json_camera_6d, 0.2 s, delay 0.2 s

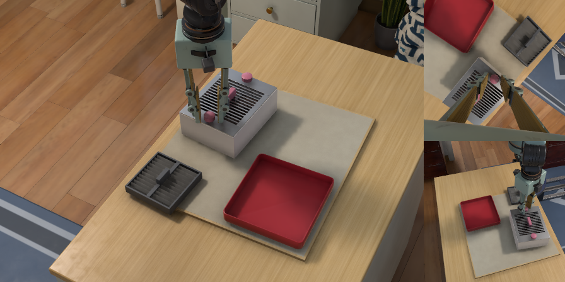R -7 -70 1558, 5 69 72, -100 1 5, 40. Camera 2001, -5 -69 -73
{"arm": {"position": [-0.007, -0.070, 1.558], "rotation": [-0.025, 0.726, -0.688, -0.999, 0.013, 0.050], "gripper": 0.040}}

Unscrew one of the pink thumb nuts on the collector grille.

{"arm": {"position": [-0.007, -0.071, 1.558], "rotation": [-0.027, 0.727, -0.686, -0.999, 0.013, 0.053], "gripper": 0.016}}
